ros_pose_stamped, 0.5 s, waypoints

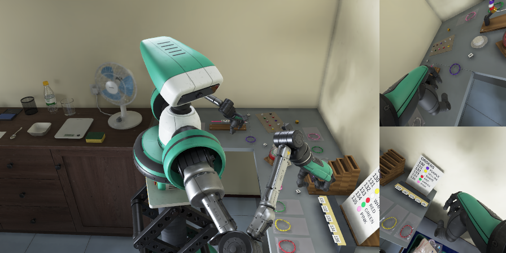R 389 -320 317, 1 0 -100, 97 -26 0, 17, tips 17 24 106, 17 69 108, 6 43 74, -10 40 66, -21 39 60. L 377 376 92, -5 8 -100, -79 -61 -1, 16, tips 17 -25 106, 17 -69 108, 7 -43 74, -10 -41 66, -21 -39 59. Base. Camera -112 -980 1022, 15 83 -53, 98 -19 -3
right_pose: {position: {x: 0.3889, y: -0.3196, z: 0.3168}, orientation: {x: -0.794, y: -0.608, z: -0.004, w: 0.000}}
right_gripper: {position: 0.0171}
right_thumb: {thumb_x: 0.0175, thumb_y: 0.0241, thumb_z: 0.1065}
right_index: {index_x: 0.0169, index_y: 0.0691, index_z: 0.1080}
right_middle: {middle_x: 0.0062, middle_y: 0.0433, middle_z: 0.0740}
right_ring: {ring_x: -0.0095, ring_y: 0.0404, ring_z: 0.0657}
right_little: {little_x: -0.0210, little_y: 0.0394, little_z: 0.0596}
left_pose: {position: {x: 0.3774, y: 0.3758, z: 0.0916}, orientation: {x: -0.897, y: 0.441, z: 0.040, w: 0.025}}
left_gripper: {position: 0.0161}
left_thumb: {thumb_x: 0.0171, thumb_y: -0.0250, thumb_z: 0.1064}
left_index: {index_x: 0.0170, index_y: -0.0689, index_z: 0.1077}
left_middle: {middle_x: 0.0066, middle_y: -0.0433, middle_z: 0.0738}
left_ring: {ring_x: -0.0098, ring_y: -0.0405, ring_z: 0.0659}
left_little: {little_x: -0.0213, little_y: -0.0387, little_z: 0.0591}
base: {forward: 0.0000, left: 0.0000, turn_left: 0.000}

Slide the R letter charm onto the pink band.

right_pose: {position: {x: 0.3891, y: -0.3197, z: 0.3167}, orientation: {x: -0.794, y: -0.608, z: -0.004, w: 0.000}}
right_thumb: {thumb_x: 0.0174, thumb_y: 0.0242, thumb_z: 0.1064}
right_index: {index_x: 0.0167, index_y: 0.0691, index_z: 0.1080}
right_middle: {middle_x: 0.0062, middle_y: 0.0436, middle_z: 0.0736}
right_ring: {ring_x: -0.0096, ring_y: 0.0404, ring_z: 0.0658}
right_little: {little_x: -0.0207, little_y: 0.0391, little_z: 0.0594}
left_pose: {position: {x: 0.3962, y: 0.2748, z: 0.0911}, orientation: {x: -0.704, y: 0.706, z: 0.051, w: 0.052}}
left_thumb: {thumb_x: 0.0164, thumb_y: -0.0252, thumb_z: 0.1064}
left_index: {index_x: 0.0171, index_y: -0.0686, index_z: 0.1079}
left_middle: {middle_x: 0.0066, middle_y: -0.0436, middle_z: 0.0731}
left_ring: {ring_x: -0.0097, ring_y: -0.0400, ring_z: 0.0653}
left_little: {little_x: -0.0211, little_y: -0.0387, little_z: 0.0591}
base: {forward: -0.0001, left: 0.0001, turn_left: 0.000}
